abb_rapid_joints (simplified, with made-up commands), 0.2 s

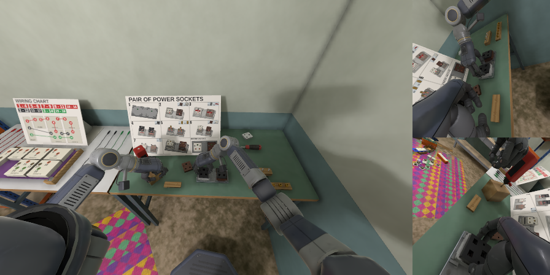R joints -9 47 -34 49 58 -75 -69, 505 97 45, 0 0 -100, -13 99 0, 46, tips 15 15 125, 24 76 125, 6 76 125, -10 43 56, -22 42 51. L joints 95 56 -92 110 80 -70 -40, 384 281 132, 0 0 -100, -64 77 0, 4, tips 17 -33 107, 18 -61 108, 6 -43 74, -10 -40 66, -21 -39 60. Torso joints 629. Base. Camera 113 16 694, 70 12 -70, 17 -99 0
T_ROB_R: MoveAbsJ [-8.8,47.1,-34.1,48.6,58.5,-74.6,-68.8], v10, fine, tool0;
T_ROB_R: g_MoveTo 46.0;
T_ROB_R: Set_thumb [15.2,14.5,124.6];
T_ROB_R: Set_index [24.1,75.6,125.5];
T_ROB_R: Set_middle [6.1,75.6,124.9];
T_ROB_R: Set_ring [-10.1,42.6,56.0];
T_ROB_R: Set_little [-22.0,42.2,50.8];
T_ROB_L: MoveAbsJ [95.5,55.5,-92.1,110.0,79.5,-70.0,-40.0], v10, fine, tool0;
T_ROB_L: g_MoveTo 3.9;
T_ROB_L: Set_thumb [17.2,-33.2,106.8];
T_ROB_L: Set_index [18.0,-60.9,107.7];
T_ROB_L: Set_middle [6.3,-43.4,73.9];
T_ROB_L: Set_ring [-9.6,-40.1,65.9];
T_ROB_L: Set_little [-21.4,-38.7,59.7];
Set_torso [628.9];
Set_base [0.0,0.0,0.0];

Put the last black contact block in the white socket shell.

T_ROB_R: MoveAbsJ [-8.8,47.1,-34.1,48.3,58.4,-74.6,-68.9], v10, fine, tool0;
T_ROB_R: g_MoveTo 44.5;
T_ROB_R: Set_thumb [15.1,14.4,124.6];
T_ROB_R: Set_index [24.1,76.2,125.5];
T_ROB_R: Set_middle [6.2,75.6,124.9];
T_ROB_R: Set_ring [-10.6,42.1,56.6];
T_ROB_R: Set_little [-21.7,42.2,50.7];
T_ROB_L: MoveAbsJ [95.4,55.5,-92.1,109.9,79.6,-70.1,-40.0], v10, fine, tool0;
T_ROB_L: g_MoveTo 4.2;
T_ROB_L: Set_thumb [17.1,-33.2,106.8];
T_ROB_L: Set_index [17.8,-61.4,107.5];
T_ROB_L: Set_middle [6.2,-44.0,73.8];
T_ROB_L: Set_ring [-9.6,-40.0,65.8];
T_ROB_L: Set_little [-21.0,-38.8,59.1];
